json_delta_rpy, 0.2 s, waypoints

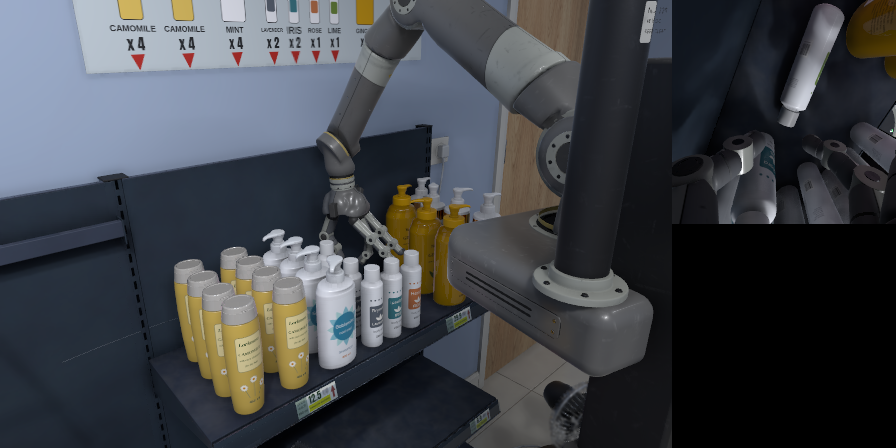R 626 94 130, -5 -7 -100, -79 -60 9, 39, tips 0 -32 176, 30 122 159, 0 30 178, -30 125 157. Base. Camera -368 568 601, 86 -38 -33, -41 -91 -3

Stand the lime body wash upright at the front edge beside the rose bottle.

{"arm": {"position": {"x": -5.9, "y": -3.5, "z": -32.0}, "rotation": {"roll": 1.3, "pitch": -0.6, "yaw": -11.7}, "thumb": {"thumb_x": 0.0, "thumb_y": -0.4, "thumb_z": 0.1}, "index": {"index_x": 0.0, "index_y": 3.9, "index_z": -3.8}, "middle": {"middle_x": 0.0, "middle_y": 0.4, "middle_z": 0.1}, "ring": {"ring_x": 0.0, "ring_y": -0.5, "ring_z": 0.7}}}
